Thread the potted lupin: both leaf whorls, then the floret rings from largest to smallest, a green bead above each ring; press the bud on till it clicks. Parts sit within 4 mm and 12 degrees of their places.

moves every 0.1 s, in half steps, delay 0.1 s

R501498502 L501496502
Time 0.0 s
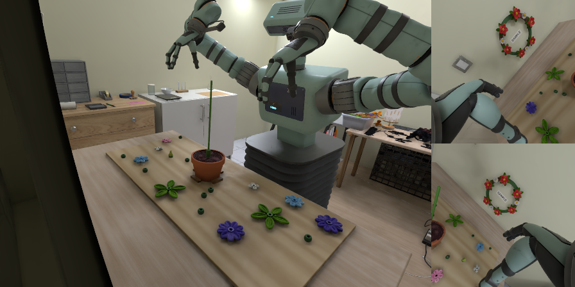C522 R474510456500600500421500439080t513490603i518589604m503590605e475483541 L533516373500600500580500561081t513510603i518411604m503410605e617503366

L501498502
R501500502e499496498 L501500502e500498500
Re500490500 L501500502e503492500
Re501484502 Le504488502
Re500482503 Le504486502
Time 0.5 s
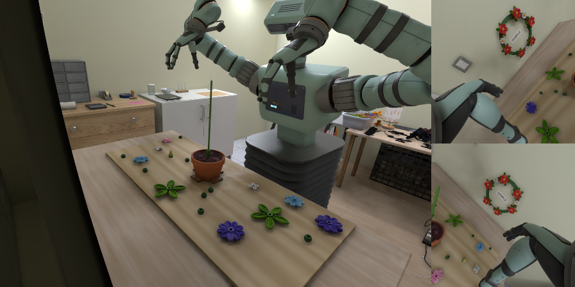C522 R474510456500600500421500439080t513490603i518589604m503590605e475481542 L533516373500600500580500561081t513510603i518411604m503410605e618501366

Re500480503 Le505482503
Re501476502 Le508478504
Re501476502 Le507480505
Re503474503 Le507478505
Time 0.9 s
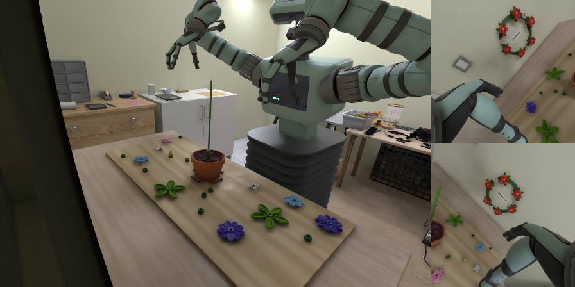C522 R474510456500600500421500439080t513490603i518589604m503590605e476475543 L533516373500600500580500561081t513510603i518411604m503410605e620496367

Re501476502 Le505480503
Re501478502 Le505482503
R501498502e500480500 Le503484503
R501496502e500486500 L503496503
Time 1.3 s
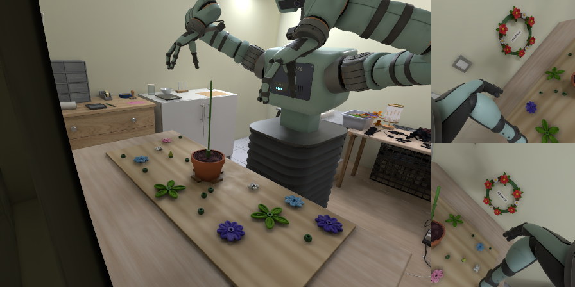C522 R474511456501600500421501439080t513490603i518589604m503590605e476470544 L533516373500600500580500561081t513510603i518411604m503410605e622492368

Re500488500 Le501490502
hold
hold
hold
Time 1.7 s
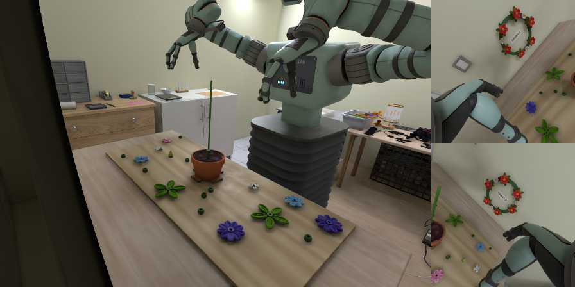C522 R474511456501600500421501439080t513490603i518589604m503590605e476468544 L534516373500600500580499561081t513510603i518411604m503410605e622491369

hold
hold
hold
Lm500501500
Li498500500m500513500
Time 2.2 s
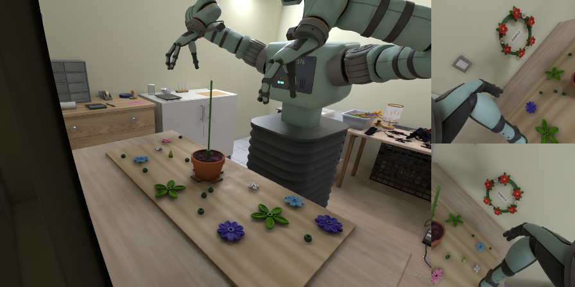C522 R474510456501600500421501439080t513490603i518589604m503590605e476468544 L534516373500600500580500561081t513510603i518411604m503410605e622490369

Li497500500m500540488
Li496500500m501547471
Li497500500m502537460
Li498500500m502517468
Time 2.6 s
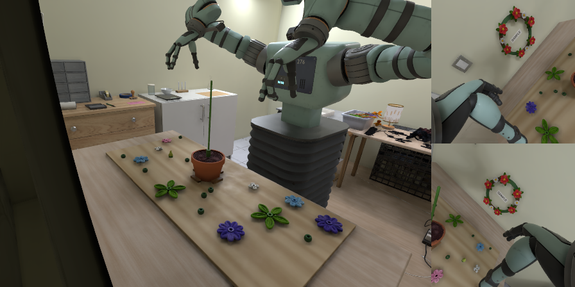C522 R474510456501600500421501439080t513490603i518589604m503590605e476468544 L534516373500600500580500561063t513510603i514411604m504458580e622490369

hold
hold
hold
Rm500499500 Lm500500499
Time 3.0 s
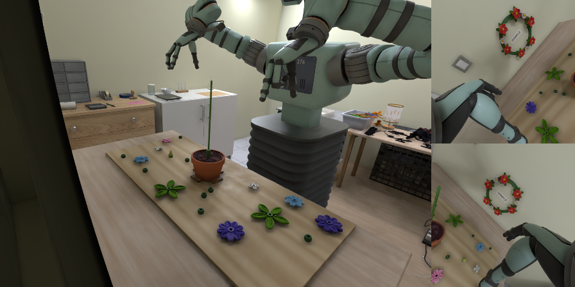C522 R474510456501600500421501439080t513490603i518589604m503590605e476468544 L534516373500600500580500561061t513510603i513411604m505463563e622490369

Ri498500500m500487500
Ri497500500m500460488
Ri496500500m501453471
Rm502463460
Ri498500500m502483468
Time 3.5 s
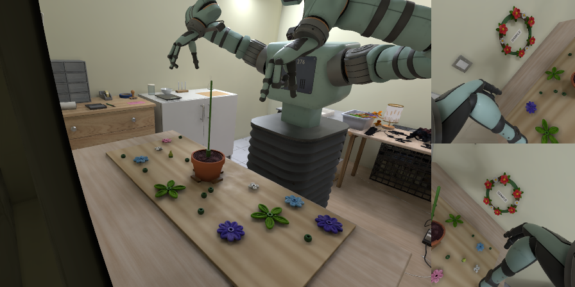C522 R474510456501600500421501439063t513490603i514589604m504542580e476468544 L534516373500600500580500561061t513511603i513411604m505463563e622490369

hold
hold
hold
Rm500500499 L502512499503502503500
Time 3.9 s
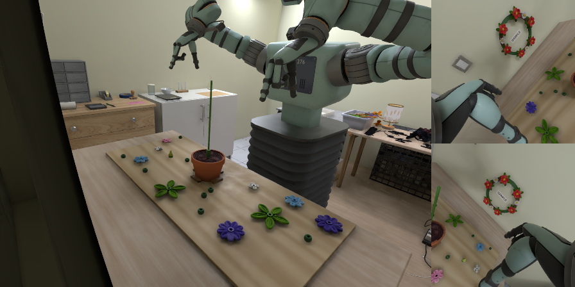C522 R474510456501600500421501439061t513490603i513589604m505537563e476468544 L534516373500600500580500561061t513511603i513411604m505463563e622490369

L505532493507504505500
L508556488514506507500
L512576483516510510500
L512590480519512513500
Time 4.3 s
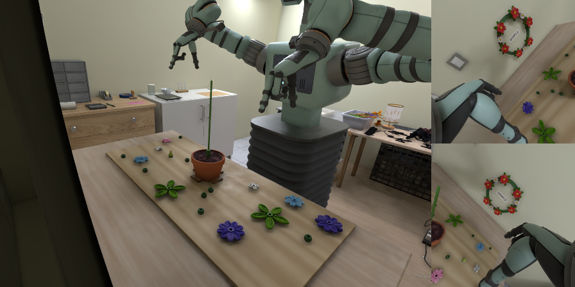C522 R474510456501600500421501439061t513489603i513589604m505537563e476468544 L534526371496600508582499557061t513511603i513411604m505463563e629497369

R503496503 L511596478521512513500
L512598477521512513500
L512600477521510513500
L512600480521510513500
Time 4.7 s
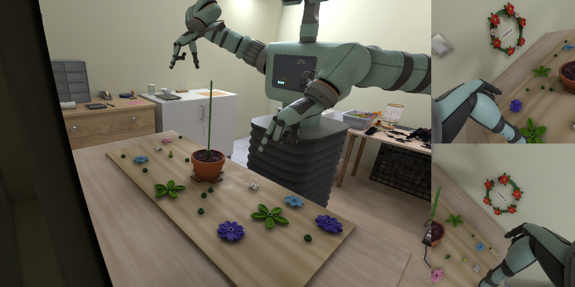C522 R475510456501600500421500439061t513489603i513589604m505537563e477468544 L536548367488596524587498549061t513511603i513411604m505463563e637508371

L510598481520512512500
L509592480520512512500
L509584482517510512500
L508564488512506508500
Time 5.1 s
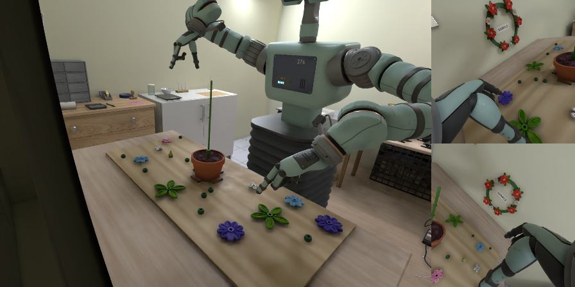C522 R474510456500600500421500439061t513489603i513589604m505537563e477468544 L538571362482589542591499541061t513511603i513411604m505463563e638523373

L505540493507504505500
L502518499503502503500
L501502502
hold
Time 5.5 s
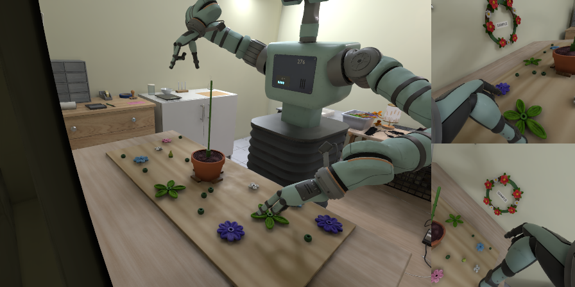C522 R475510456500600500421500439061t513489603i513589604m505537563e477468544 L539577361480587546592500539061t513511603i513411604m505463563e637528375

hold
hold
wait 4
L501494504
L501492504
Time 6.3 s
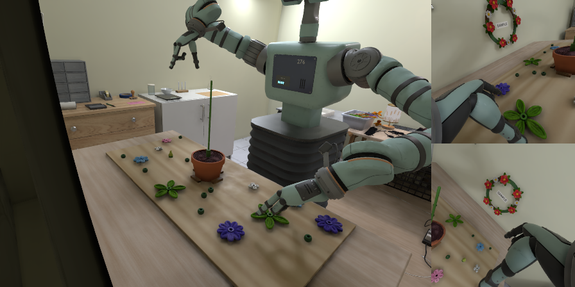C522 R474510456501600500421501439061t513489603i513589604m505537563e477468544 L539577361480587546592500539061t513511603i513411604m505463563e637528375

hold
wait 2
Lt500506498
hold
hold
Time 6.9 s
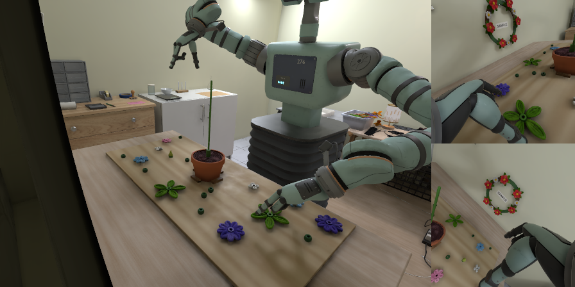C522 R474510456501600500421501439061t513489603i513589604m505537563e477468544 L539577361480587546592500539065t513514602i513411604m505463563e637527375

hold
hold
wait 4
L499506508
L496516517500502500500
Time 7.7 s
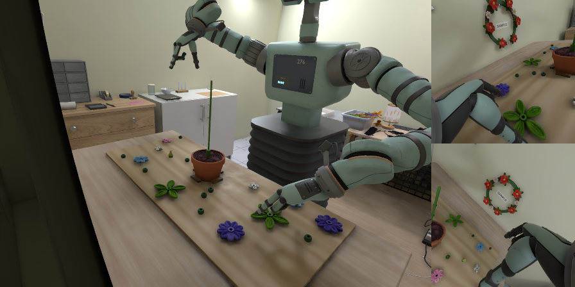C522 R474510456500600500421501439061t513489603i513589604m505537563e477468544 L539577361480587546592500539067t513516601i513411604m505463563e637528375

L493526524
L492532525
L494528521
L496520514
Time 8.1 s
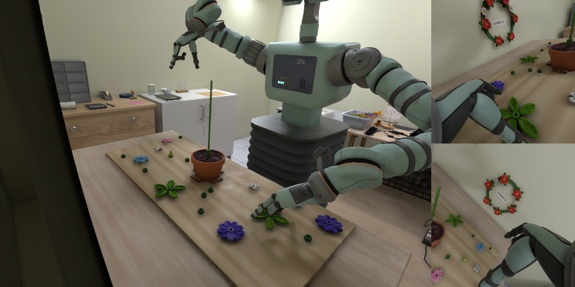C522 R474510456501600500421501439061t513489603i513589604m505537563e477468544 L537584366481587546592500538067t513516601i513411604m505463563e636532376

L498516510
L499514508
hold
hold
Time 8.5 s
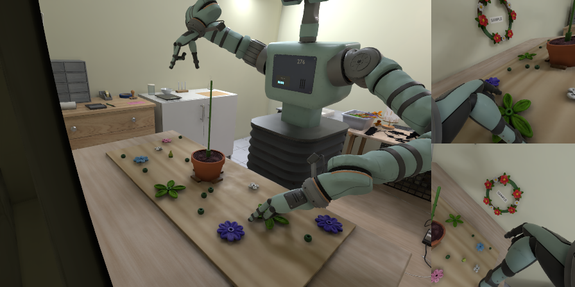C522 R474510456500600500421501439061t513489603i513589604m505537563e477468544 L537588367481587546592500538067t513516601i513411604m505463563e635534377

hold
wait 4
L500498503t500490503i500505501
hold
Lt500491503
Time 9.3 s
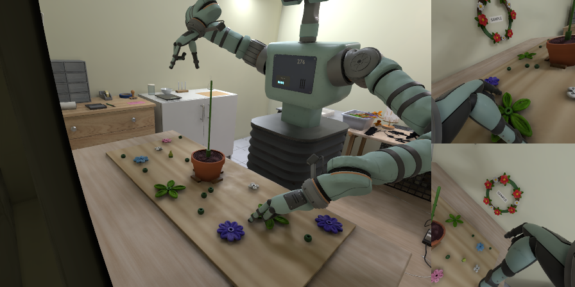C522 R474510456500600500421501439061t513489603i513589604m505537563e477468544 L536588367481587546592500538063t513513602i513414605m505463563e635534377

Lt500496502i500505502
Lt500493503i500510503m500500498
Lt500489503i500515503m500500497
Li500515503
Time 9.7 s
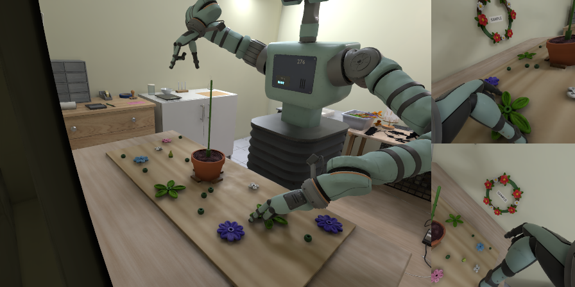C522 R474510456501600500421500439061t513489603i513589604m505537563e477468544 L536588367481587546592500538060t513511603i513414605m505463562e635534377

Lt500488503m500500497
Lm500500497
Li500511502
Lt499488503m500500497
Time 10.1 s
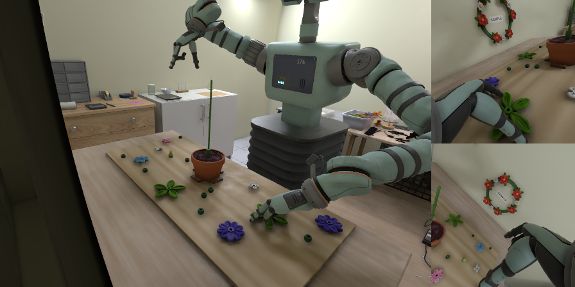C522 R474510456501600500421501439061t513489603i513589604m505537563e477468544 L536588367481587546592500538057t513510603i513417606m505463558e635534377

hold
L501488502
L501474502m500500498
L498452504
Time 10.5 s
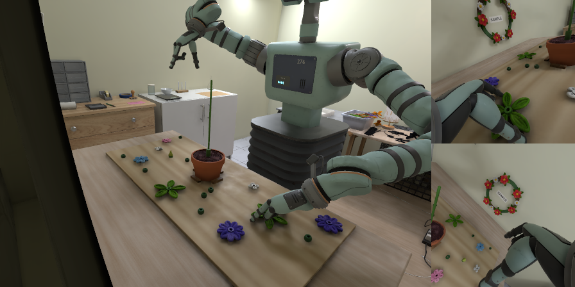C522 R474510456501600500421501439061t513489603i513589604m505537563e477468544 L537585367481587546592500538055t512508604i513418606m505463555e636533376

L492426509
L486410517m500499498
L476406527500498500500
L468406534502496499500t501489503i500511501
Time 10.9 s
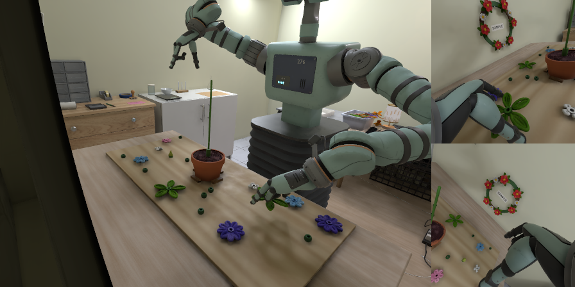C522 R475510456500600500421501439061t513489603i513589604m505537563e477468544 L534571369480587546592500539054t512508604i513419606m505463553e636523373

L465408536502496499500
L462408539500496500500
L462410539
L465410539501496502500
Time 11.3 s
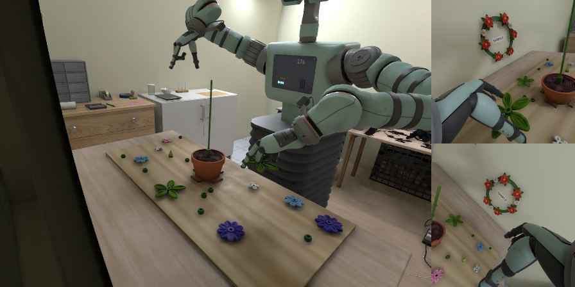C522 R474510456501600500421501439061t513489603i513589604m505537563e476468544 L526551377480587545591500542053t513507604i513421606m505462553e629514370

L463408540501496502500
L463410540500496500500
L463412540500496500500
L462414545501496502500
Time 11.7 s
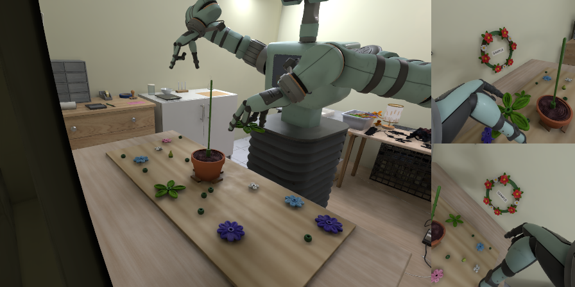C522 R474510456500600500421501439061t513489603i513589604m505537563e477468544 L518532385478587545589499545052t513506604i513422606m505462553e620506368

L460416549501496502500
L461422553
L460434556498496501500
L467452551
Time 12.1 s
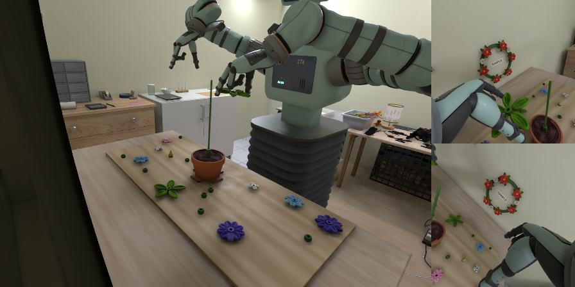C522 R474510456500600500421501439061t513489603i513589604m505537563e477468544 L507513397476587544588500548052t513506605i513422606m505462553e607498368

L477472542501498502500
L489486527
hold
hold
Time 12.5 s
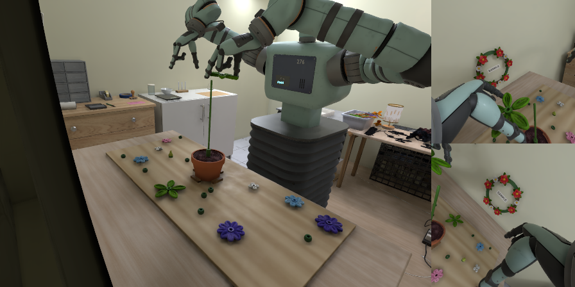C522 R474510456501600500421501439061t513489603i513589604m505537563e477468544 L504510403476587544587500548051t513506605i513422606m505462553e602496369

L503498500500500500500
hold
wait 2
L501496502
hold
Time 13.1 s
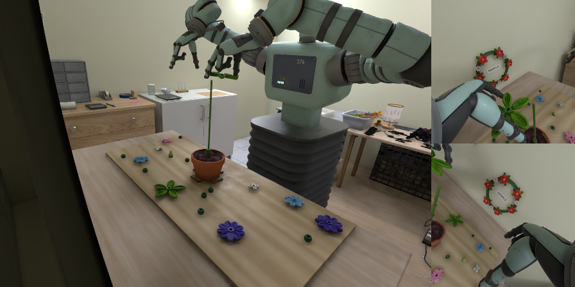C522 R474510456501600500421501439061t513489603i513589604m505537563e477468544 L504510403476586544587500548051t513505605i513422606m505462553e602496369

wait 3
Lt499492501i500510500
L503498500
hold
hold
Lt500494502i500505501
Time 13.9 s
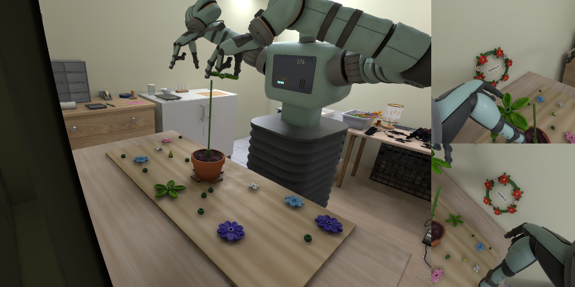C522 R474510456501600500421501439061t513489603i513589604m505537563e477468544 L504510403476586544587500548050t512506604i513423606m505462553e602496369

Lt501497501i501502500
L499498508t501499501i501500500m500501502
L494500521t501497501i500502500m500501503
L485500533t500494502i499506501m500500502
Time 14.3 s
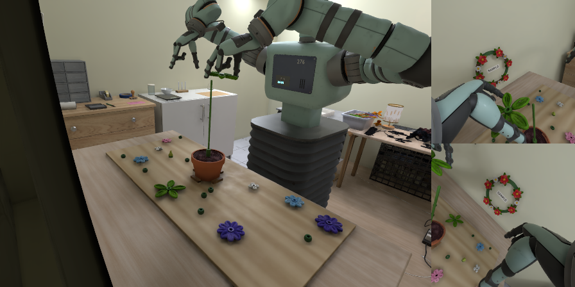C522 R474510456500600500421501439061t513489603i513589604m505537563e477468544 L503510406476587544588500548052t513506604i513422606m505463555e600496370

L481500539
L480500542t500493502i500508501m500499499
L483500540t500491502i501509501m500500498
L487500531
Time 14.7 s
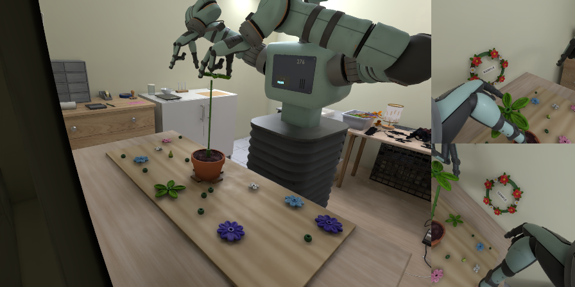C522 R474510456501600500421501439061t513489603i513589604m505537563e477468544 L498511414476587544587500548051t512506605i513422606m505462554e593495372

L494500521i501510501
L499502511t500491502
L501506504
L503508500
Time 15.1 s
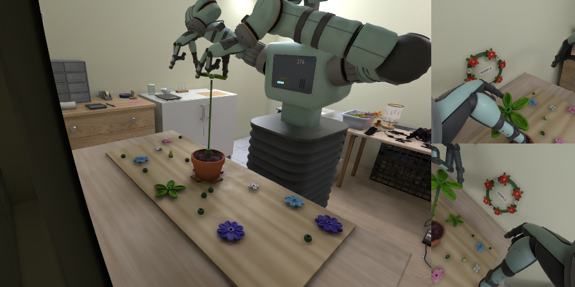C522 R474510456501600500421500439061t513489603i513589604m505537563e477468544 L497513416476587544587500548051t512506605i513423606m505463553e591496372

L503510500
L501520502
L503532503
L501550502
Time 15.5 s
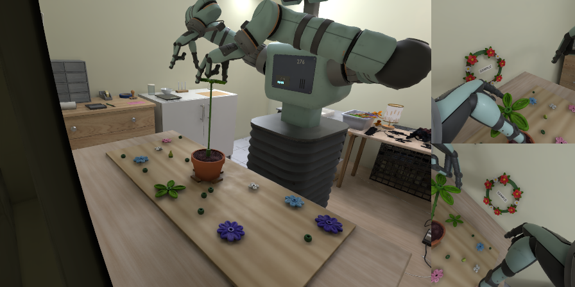C522 R474510456501600500421501439061t513489603i513589604m505537563e477468544 L497519416476587544587500548050t512506605i513423606m505463553e592499372

L501570502
L503580503
L503584503
L501588502
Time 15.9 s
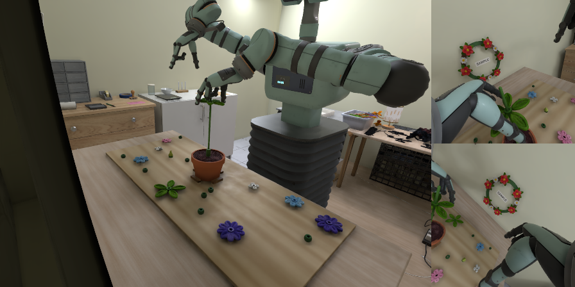C522 R474510456501600500421501439061t513489603i513589604m505537563e477468544 L497534416476586544588500548050t512505605i513423606m505463553e593510372

L501588502
L503584503t502491502i500509500
L504578502
L501564502
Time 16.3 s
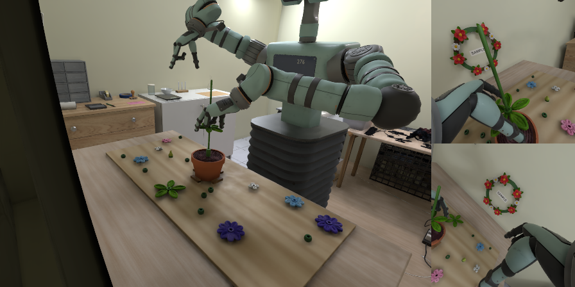C522 R474510456501600500421501439061t513489603i513589604m505537563e477468544 L498555416476586544588500548050t513505605i513423606m505463553e595522374

L501544502
L503528503t500493502i500508501
L503520503t500495501i500506501
L501518502i500505501
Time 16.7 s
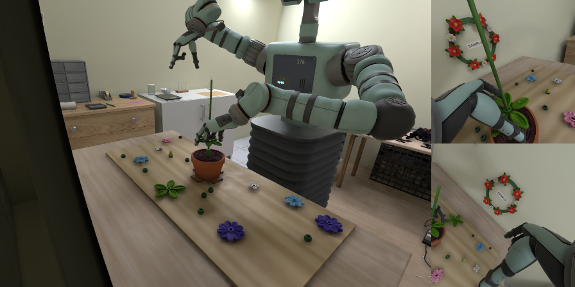C522 R474510456501600500421500439061t513489603i513589604m505537563e477468544 L498562416476586544588500548050t513505605i513422606m505463553e596527375

L501516502t499494501i500508500
L501512502t499493501i500509500
Lt500492502i501510501
Li501509501
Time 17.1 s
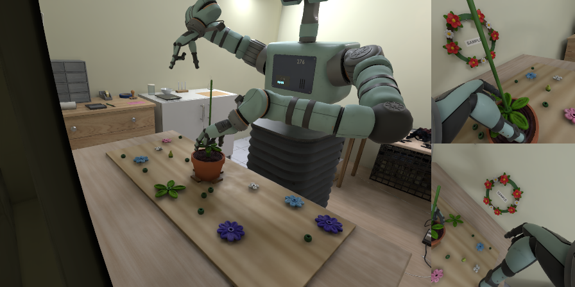C522 R474510456501600500421501439061t513489603i513589604m505537563e477468544 L497565416476586544587500548050t512505605i513423606m505463553e596529376

Lt500495501i500506500
Lt500494501i500506500
R497502497 Lt500497501i500503501
R491514486496500498500 L501498502t500501500i500500501
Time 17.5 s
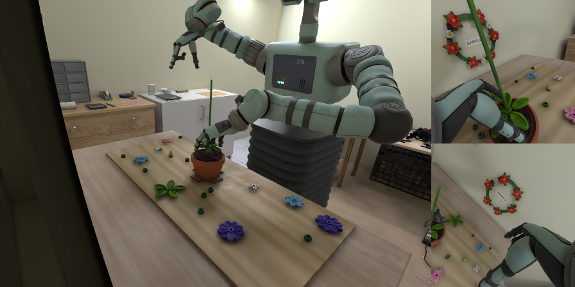C522 R474511456501600500421500439061t513489603i513589604m505537563e476468544 L497564416476586544587500548050t512505605i513422606m505463553e596529376

R483530473493500495500 Li500500501
R473546458491500495500 L501500502t500501500i500499500
R464558447488502492500 Lt500502499i500499500
R459564441487502490500 Li500498500
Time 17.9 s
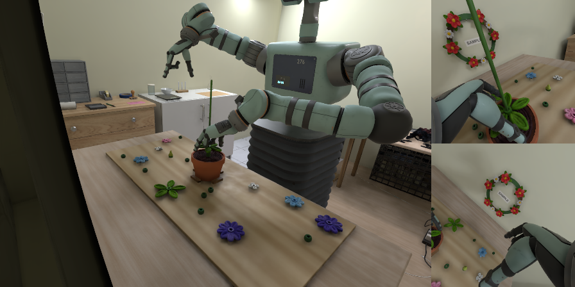C522 R467522445507600493420501440061t513489603i513589604m505537563e473476538 L497565416476586544587500548055t513508604i513419606m505463553e596529376

R459566438485502491500 L506496495t500502499i501492498m500501503
R460568439485502491500 L515494480t501502499i501491497m500500505
R460568439485502491500 L524492460t500502500m500500505
R462568438484500493500 L536490440i500496499m500500505
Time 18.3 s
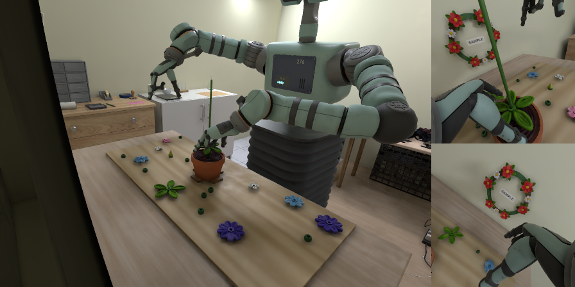C522 R459536433513598484419501441061t513489603i513589604m505537563e471488529 L500564411476587544587500549059t513510603i513414605m505463557e600527374

R468570436484500493500 L543494423m500500505
R477572434486502493500 L541500412
R488574435485502491500 L532508404
R501576435484502493500 L524516403
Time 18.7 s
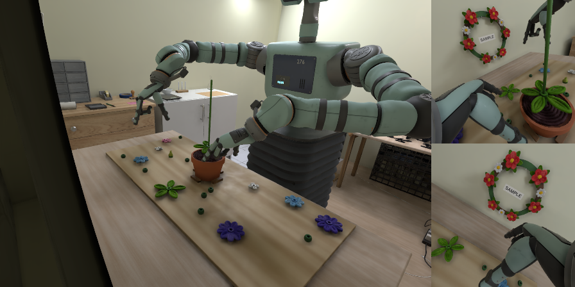C522 R454554416520594473419501441061t513489603i513589604m505537563e472502517 L509565389476586544588500548061t513510603i513411604m505463562e612521371

R515576436484502493500 L519522404
R529572440485502491500 L518524405
R541568446485502491500 L518524405
R547562451486502493500 L521522405
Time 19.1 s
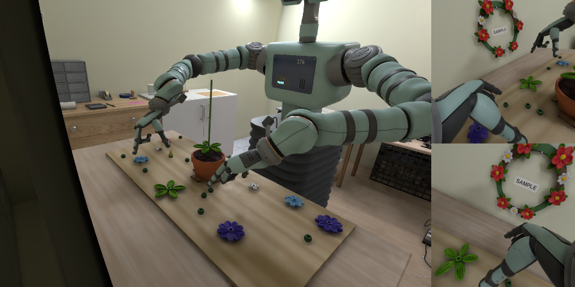C522 R459568404526590465418500442061t513489603i513589604m505537563e478516506 L512571371476586545587500548061t513510603i513411604m505463562e616521370

R545548460489502493500 L519522409497500500500
R535530474492502496500 L515522415
R521516488493500498500 L513518430
L509510454
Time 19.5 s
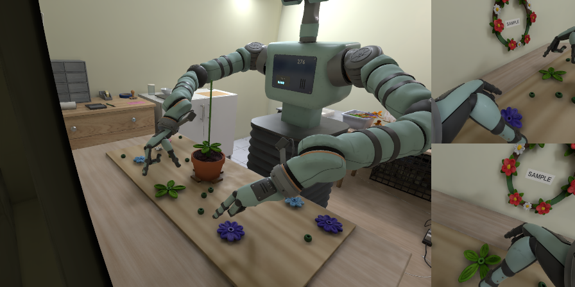C522 R467577397528587459418500443061t513489603i513589604m505537563e483523501 L515576351476586544588500548061t513510603i513411604m505463562e613525372

L507504476
L504498492
R503496503
hold
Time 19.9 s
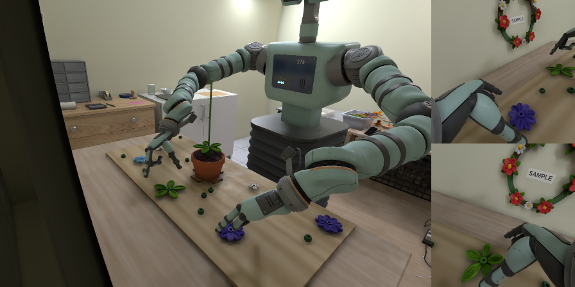C522 R467577397529586459418500443061t513489603i513589604m505537563e483523501 L516577348476587544588500548061t513510603i513411604m505463562e612526372

hold
hold
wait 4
R502494506 L499496506
R504492507
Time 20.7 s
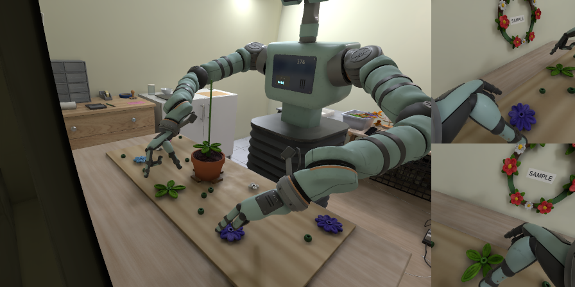C522 R467577397529586459418500443061t513489603i513589604m505537563e483523501 L516577348476587544587500548061t513510603i513411604m505463562e612526372

L500494503
R501496504
hold
Rt500498499
Rt500494498
